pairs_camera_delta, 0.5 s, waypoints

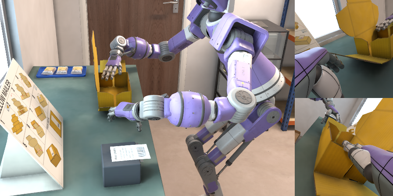R -157 -77 1631, 0 100 9, -21 9 -97, 29, tips 55 104 74, 26 143 97, 4 153 102, -18 144 98. L -76 89 1231, -8 59 80, 85 46 -25, 92, tips 15 7 124, 21 -100 125, 4 -100 125, -13 -101 122. Base. Camera 1480, 2 -90 -44

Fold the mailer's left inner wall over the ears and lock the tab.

R: position x=+1 y=+12 z=+8 rotation rx=+1.9 ry=+0.6 rz=-1.2 grip=+2 thumb thumb_x=+0 thumb_y=-2 thumb_z=+3 index index_x=+0 index_y=-1 index_z=+0 middle middle_x=+0 middle_y=+0 middle_z=+0 ring ring_x=-2 ring_y=-4 ring_z=+5 | L: position x=-11 y=-48 z=+13 rotation rx=-8.6 ry=+7.0 rz=+12.3 grip=+4 thumb thumb_x=+0 thumb_y=+3 thumb_z=+0 index index_x=+0 index_y=-3 index_z=+0 middle middle_x=+0 middle_y=-3 middle_z=+0 ring ring_x=+0 ring_y=-3 ring_z=+0 | base forward=+0 left=+0 turn_left=+0.0
